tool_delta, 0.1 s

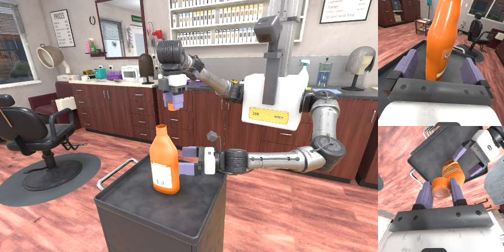R -60 170 655, 0 100 0, 69 0 -72, 39. L -27 342 559, -100 0 9, 9 0 100, 94. Base. Camera 1272, -1 36 93, 100 3 0

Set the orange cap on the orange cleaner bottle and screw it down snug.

R500499500500500500494 L500499538501500500500 B500500500
